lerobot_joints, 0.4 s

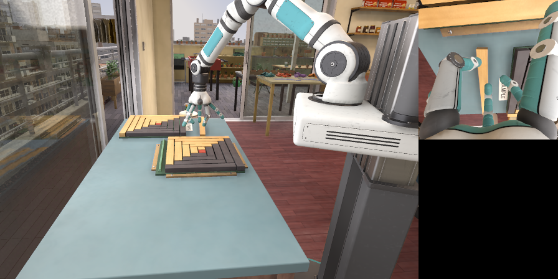R joints 29 48 89 0 43 5, 581 -282 68, -1 0 -100, 83 -56 -1, 52, tips 0 -34 147, 113 -37 129, 20 27 146, -20 27 147, -112 -36 129. Torso joints 733. Base. Camera 193 819 424, 27 -89 -36, -95 -30 3
{"j1.pos": 28.5, "j2.pos": 47.7, "j3.pos": 89.1, "j4.pos": 0.2, "j5.pos": 43.4, "j6.pos": 5.3, "grip.pos": 33, "thumb_x.pos": 0.0, "thumb_y.pos": -33.9, "thumb_z.pos": 146.6, "index_x.pos": 112.8, "index_y.pos": -36.7, "index_z.pos": 129.3, "middle_x.pos": 19.6, "middle_y.pos": 27.3, "middle_z.pos": 146.2, "ring_x.pos": -19.9, "ring_y.pos": 27.4, "ring_z.pos": 146.6, "little_x.pos": -112.3, "little_y.pos": -36.4, "little_z.pos": 129.3, "t1.pos": 733.4, "forward.pos": 0.0, "left.pos": 0.0, "turn_left.pos": 0.0}

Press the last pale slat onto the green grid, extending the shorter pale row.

{"j1.pos": 31.0, "j2.pos": 51.1, "j3.pos": 82.6, "j4.pos": -0.1, "j5.pos": 46.5, "j6.pos": -14.4, "grip.pos": 33, "thumb_x.pos": 0.0, "thumb_y.pos": -34.0, "thumb_z.pos": 146.6, "index_x.pos": 112.0, "index_y.pos": -36.6, "index_z.pos": 130.0, "middle_x.pos": 19.5, "middle_y.pos": 27.5, "middle_z.pos": 146.2, "ring_x.pos": -19.5, "ring_y.pos": 27.7, "ring_z.pos": 146.8, "little_x.pos": -112.4, "little_y.pos": -36.4, "little_z.pos": 129.2, "t1.pos": 733.4, "forward.pos": 0.0, "left.pos": -0.1, "turn_left.pos": 0.0}
